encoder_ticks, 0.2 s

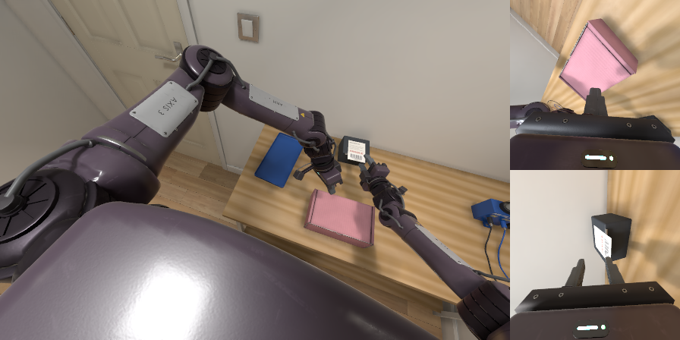R joints 44 29 -82 51 19 5 -19, 721 -166 127, 87 38 -30, -30 -6 -95, 38. L joints 87 13 -121 77 -30 18 117, 503 -73 170, -5 -51 -86, 70 60 -39, 0. Torso joints 839. Head 27 58. Camera 118 30 785, 46 24 -85, 46 -89 0
2543,2376,1115,2624,2263,2100,1837,38,3042,2192,669,2928,1701,2253,3375,0,839,2360,2710

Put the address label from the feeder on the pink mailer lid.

2543,2383,1120,2638,2259,2095,1833,38,3048,2196,670,2937,1700,2250,3378,0,816,2360,2710
